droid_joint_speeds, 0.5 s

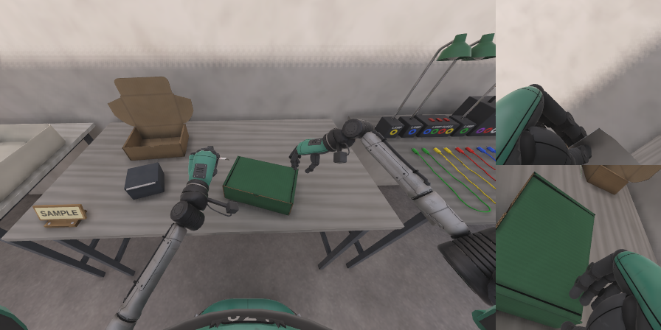R joints 39 39 -31 88 71 -72 -41, 533 -195 917, 2 -2 -100, 48 88 -1, 26, tips 15 26 124, 21 67 125, 4 68 125, -12 68 122, -27 70 109. L joints -6 12 -21 116 120 20 -117, 523 105 979, 84 -7 -54, -53 7 -84, 0, tips 15 -40 123, 20 -50 125, 4 -51 125, -12 -46 120, -28 -49 109. Torso joints 320. Base. Head 0 43. Camera 106 0 1378, 69 0 -72, 0 -100 0

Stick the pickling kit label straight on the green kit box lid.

[0.00, 0.00, 0.00, 0.00, 0.00, 0.00, 0.00, 0.72, 0.000, 0.000, 0.000, 0.000, 0.000, 0.000, 0.000, 0.000, 0.000, 0.000, 0.000, 0.000, 0.000, 0.000, 0.000, 0.44, -0.01, -0.54, -0.31, -0.09, 0.15, 0.18, 1.00, 0.000, 0.000, 0.000, 0.000, 0.000, 0.000, 0.000, 0.000, 0.000, 0.000, 0.000, 0.000, 0.000, 0.000, 0.000, 0.000, 0.000, 0.000, 0.000, 0.00, 0.00]
